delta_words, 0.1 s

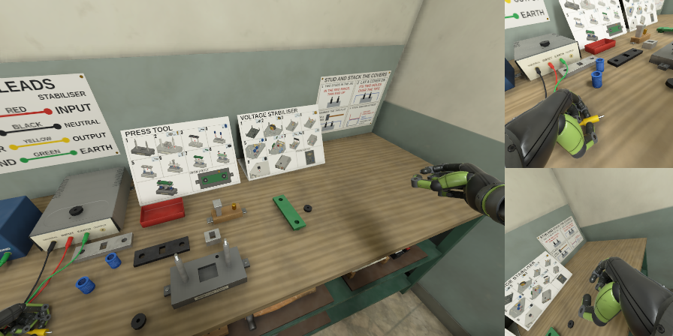R 372 285 360, -50 50 71, 82 1 57, 13, tips 17 27 106, 17 67 108, 7 43 74, -10 41 66, -22 39 60. L -505 605 154, 49 87 1, 2 0 -100, 1, tips 18 -34 106, 19 -56 108, 7 -44 67, -9 -40 60, -21 -40 55. Base. Camera 601, 0 59 81, 100 0 0

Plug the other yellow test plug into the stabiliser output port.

R right 0 close 1i500501500m500500500r500500499l500500499 L down 1 tipaway 0 close 1t501490496i502510494m500500496r499499497l500499497 B500500500
